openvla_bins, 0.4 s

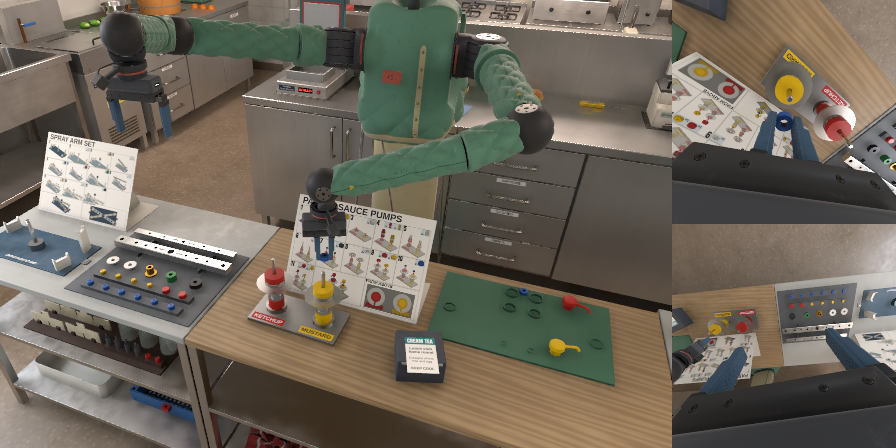R -440 -219 1167, 0 83 55, -97 -13 20, 110. L -30 81 1348, 0 83 55, -100 3 -5, 22. Base. Camera 1044, 0 -84 -55

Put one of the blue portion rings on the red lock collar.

128 128 128 128 128 128 255 58 101 132 128 149 141 30 128 128 128
